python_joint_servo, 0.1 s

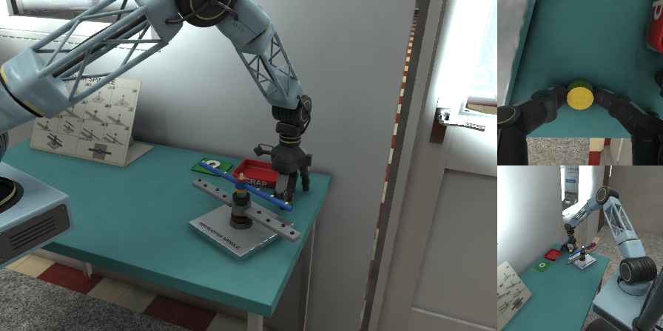R joints 38 55 26 91 -32 42 -10, 745 -264 23, 0 0 -100, 98 20 0, 28, tips 0 -27 175, 30 95 176, 0 24 178, -30 96 176. Torso joints 520. Camera -197 -793 669, 73 52 -45, 58 -81 1
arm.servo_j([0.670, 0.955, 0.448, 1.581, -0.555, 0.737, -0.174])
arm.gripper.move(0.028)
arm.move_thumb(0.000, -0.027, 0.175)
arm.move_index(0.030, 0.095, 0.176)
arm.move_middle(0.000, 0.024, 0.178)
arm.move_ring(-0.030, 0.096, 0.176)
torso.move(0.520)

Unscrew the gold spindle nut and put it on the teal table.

arm.servo_j([0.670, 0.959, 0.447, 1.581, -0.556, 0.733, -0.175])
arm.gripper.move(0.030)
arm.move_middle(0.000, 0.025, 0.178)
